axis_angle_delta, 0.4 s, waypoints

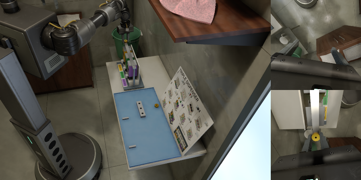R 680 -194 1055, 0 0 -100, -79 61 0, 25. L 539 330 1261, 0 0 -100, 0 100 0, 110. Camera -493 -888 1941, 62 32 -72, 47 -88 1

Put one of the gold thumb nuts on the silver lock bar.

right position: 0.0 0.0 -0.2; rotation: 0.00 0.00 -1.00 54.7; gripper: 1.5
left position: 0.1 0.0 0.0; rotation: 0.34 0.46 0.82 0.1
